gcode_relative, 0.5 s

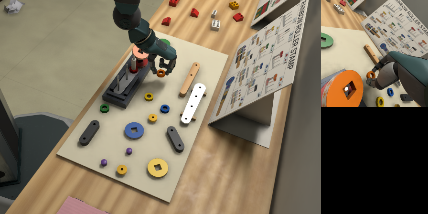R 528 -121 54, -1 0 -100, 96 -28 -1, 12, tips 15 28 124, 16 66 125, 6 45 63. Base. Camera 289 -805 763, 22 59 -78, 97 -24 10

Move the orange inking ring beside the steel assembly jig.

G91 G1 X1.1 Y-0.3 Z-26.5 A0.0 B0.0 C0.0 S18.3
M100 (thumb) -0.6 -10.4 1.7
M100 (index) -0.9 10.2 1.7
